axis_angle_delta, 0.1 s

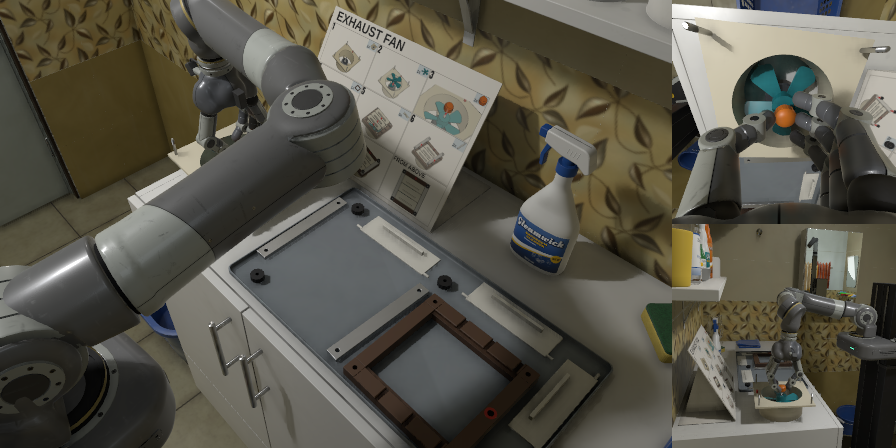R 589 289 109, 7 -1 -100, 99 -13 7, 25, tips 0 -23 175, 30 20 177, 0 25 178, -30 20 177. Camera 26 -464 809, 53 47 -71, 65 -76 -2

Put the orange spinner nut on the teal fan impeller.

position: 0.0 0.0 -1.0; rotation: 0.72 -0.36 -0.60 0.1; gripper: 1.0; thumb: 0.0 0.5 -0.1; index: 0.0 0.1 0.0; middle: 0.0 -0.8 -0.2; ring: 0.0 0.0 0.0
